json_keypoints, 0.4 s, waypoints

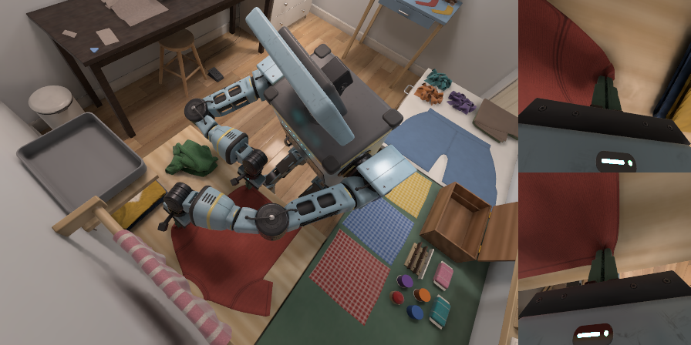R 296 -45 774, 1 0 -100, 27 -96 0, 3. L 621 -48 776, 19 5 -98, 28 -96 1, 2. Base. Camera 608 267 1709, -36 -32 -87, -82 55 14
{"right": {"points": [295.3, -44.6, 894.5, 292.9, -33.7, 774.4, 299.0, -55.5, 774.5]}, "left": {"points": [597.1, -53.4, 893.3, 623.6, -58.2, 775.8, 617.4, -37.1, 775.6]}, "base": [0.0, 0.0, 0.000]}

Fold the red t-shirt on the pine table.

{"right": {"points": [294.4, -40.0, 908.5, 292.0, -29.6, 788.5, 297.7, -50.3, 788.5]}, "left": {"points": [595.0, -39.2, 930.1, 620.9, -43.1, 812.5, 614.9, -23.0, 812.4]}, "base": [0.3, -0.1, 0.000]}
